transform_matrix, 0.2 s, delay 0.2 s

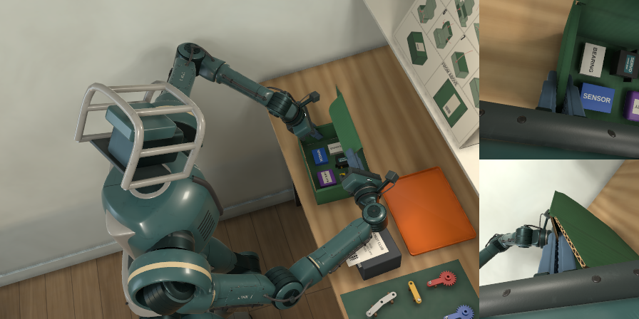R 518 187 185, -11 99 0, 74 8 -67, 2. L 447 387 41, 50 5 -86, 10 -99 0, 9. Base. Camera 352 -807 1591, -8 59 -80, 98 -7 -16
right matrix: 0.667 0.737 -0.108 0.518 0.072 0.081 0.994 0.187 0.742 -0.671 0.001 0.185; gripper: 0.002
left matrix: 0.859 0.102 0.502 0.447 0.086 -0.995 0.054 0.387 0.505 -0.003 -0.863 0.041; gripper: 0.009
base: 0.000 0.000 0.000

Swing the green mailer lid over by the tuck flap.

right matrix: 0.961 0.253 -0.108 0.506 0.106 0.019 0.994 0.186 0.254 -0.967 -0.008 0.204; gripper: 0.000
left matrix: 0.859 0.098 0.502 0.447 0.082 -0.995 0.054 0.387 0.505 -0.006 -0.863 0.041; gripper: 0.000
